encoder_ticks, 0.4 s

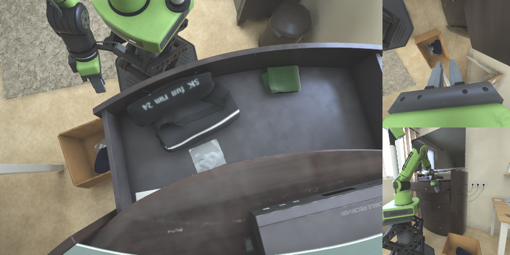R joints 35 35 89 135 43 13 68, 350 149 973, 32 16 -93, 62 71 33, 19. Torso joints 193. Camera 400 503 1637, -14 -8 -99, -54 84 1
2444,2444,3061,3588,2540,2196,2818,19,193

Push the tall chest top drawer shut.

2496,2339,3320,3565,2497,2382,3046,6,193
